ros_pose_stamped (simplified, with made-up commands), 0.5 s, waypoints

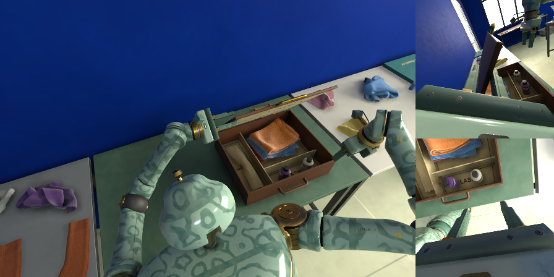R 267 -563 234, 25 0 -97, -1 -100 0, 64. L 504 -236 336, -2 -100 -1, -81 2 -59, 25. Base. Camera -30 48 924, 62 -22 -75, -38 -92 -5
right_pose: {position: {x: 0.2668, y: -0.5633, z: 0.2341}, orientation: {x: -0.992, y: 0.005, z: -0.127, w: 0.001}}
right_gripper: {position: 0.0641}
left_pose: {position: {x: 0.5044, y: -0.2363, z: 0.3356}, orientation: {x: 0.316, y: -0.637, z: 0.623, w: 0.326}}
left_gripper: {position: 0.0246}
base: {forward: 0.0000, left: 0.0000, turn_left: 0.000}

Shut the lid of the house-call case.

right_pose: {position: {x: 0.2669, y: -0.5633, z: 0.2341}, orientation: {x: -0.992, y: 0.005, z: -0.127, w: 0.001}}
left_pose: {position: {x: 0.4723, y: -0.2361, z: 0.3085}, orientation: {x: 0.257, y: -0.683, z: 0.623, w: 0.283}}
left_gripper: {position: 0.0244}
base: {forward: -0.0002, left: 0.0001, turn_left: 0.000}
